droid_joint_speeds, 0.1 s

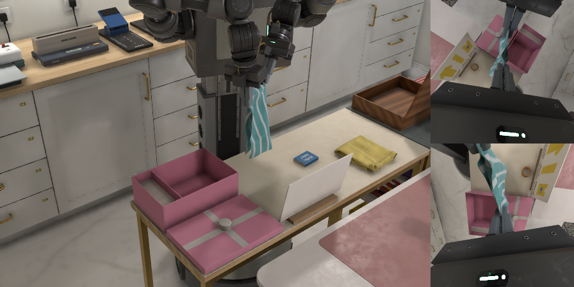R joints 126 19 -111 103 -68 37 45, 485 -120 352, -9 11 -99, 76 65 0, 3. L joints 141 7 -112 131 -37 -8 -11, 415 -41 383, 40 -45 -79, -75 -66 0, 2. Torso joints 771. Base. Camera 1737 -578 1053, -81 23 -54, 28 96 -1

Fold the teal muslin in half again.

[0.14, -0.01, -0.06, 0.04, -0.09, -0.05, -0.17, 0.95, 0.01, -0.17, 0.02, -0.05, -0.07, -0.13, 0.20, 0.95, 0.001, 0.000, 0.000, 0.00]
